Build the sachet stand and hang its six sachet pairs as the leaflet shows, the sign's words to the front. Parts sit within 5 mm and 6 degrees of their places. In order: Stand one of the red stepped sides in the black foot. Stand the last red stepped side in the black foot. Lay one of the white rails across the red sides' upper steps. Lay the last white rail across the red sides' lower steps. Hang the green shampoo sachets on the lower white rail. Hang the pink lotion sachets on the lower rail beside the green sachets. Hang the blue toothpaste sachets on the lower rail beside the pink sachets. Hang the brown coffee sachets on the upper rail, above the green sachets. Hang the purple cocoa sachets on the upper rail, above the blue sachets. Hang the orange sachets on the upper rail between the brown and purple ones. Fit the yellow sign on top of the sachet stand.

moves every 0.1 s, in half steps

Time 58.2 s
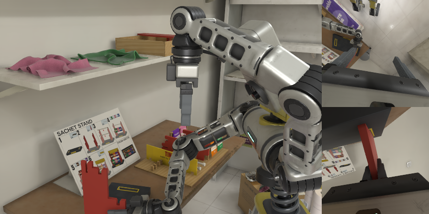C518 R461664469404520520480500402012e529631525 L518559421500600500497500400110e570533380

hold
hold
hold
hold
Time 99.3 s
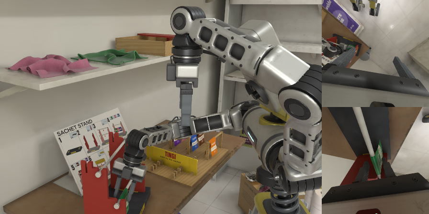C518 R471658479475595482596521480038e526618547 L518559421500600500497500400110e570533380

hold
R502496500
R506474499
R510450499e492472503
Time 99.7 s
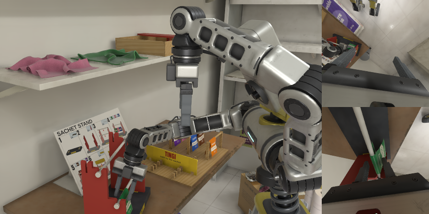C518 R471657479475595482596521480038e526617547 L518559421500600500497500400110e570533380

R514446505
R516456518502502500500
R525466549504504498500
R535472580506506499500
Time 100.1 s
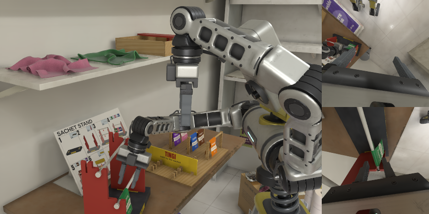C518 R475646484475595483595521479038e526613552 L518559420500600500497500400110e570533380

R540478604508508501500
R545482617510510501500
R545484623512510501500
R544486625512510501500
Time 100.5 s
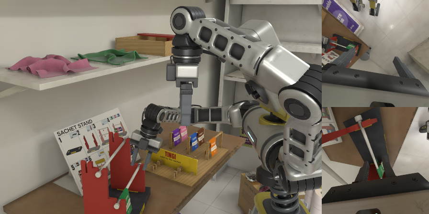C518 R484641509473596492593524474038e535611571 L518559421500600500497500400110e570533380

R544490627510510501500
R542490627510510501500e581478580
R540490626512512501500e585474572
R540492624512512501500e594474567
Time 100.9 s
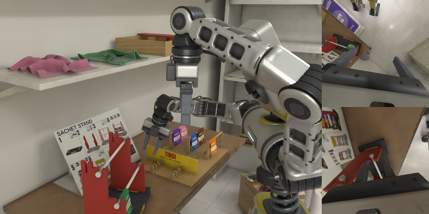C518 R494639536471596502591528468038e553607589 L518559421500600500497500400110e570533380

R540494624512510501500
R540494626512510503500
R540496626512510503500
R540498624512510503500
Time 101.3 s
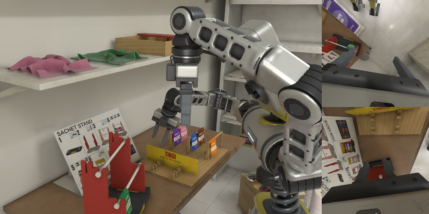C518 R502638564469594512587533464038e576600600 L518559421500600500497500400110e570533380

R540500624510510503500
R540502624510510503500
R540504624512510503500
R540506624512510503500
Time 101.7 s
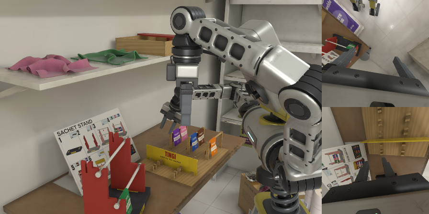C518 R511638592468592521583538460038e597591603 L518559421500600500497500400110e570533380

R542510625512510503500e569468491
R542514625512510505500e559474488
R541516622510510505500e545478488
R543520623510510505500e535484489
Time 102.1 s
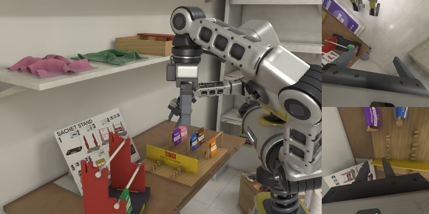C518 R520641619467589531579544457038e610584600 L518559420500600500497500400110e570533380

R543526621510510505500
R543530619512510505500
R543536617512508505500
R543540613510508505500
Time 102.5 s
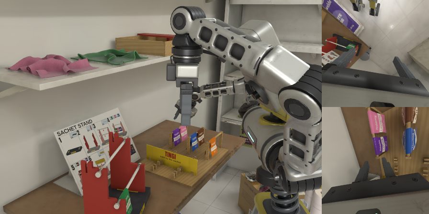C518 R530648646466585540574550455038e614583599 L518559421500600500497500400110e570533380

R544546607508508505500
R539550598508508505500
R529546575506506503500
R518536548504502502500
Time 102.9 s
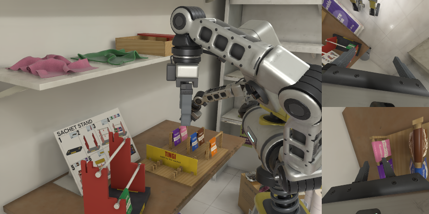C518 R539657667466582546570555454038e610585600 L518559421500600500497500400110e570533380

R508520523
R501506506502502500500
hold
hold
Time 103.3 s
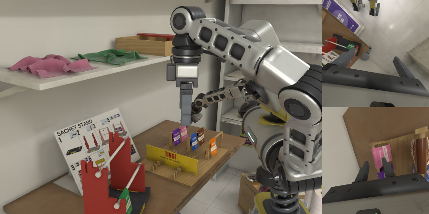C518 R540660670466581548569556455038e609586601 L518559420500600500497500400110e570533380

hold
hold
R498502498
hold
hold
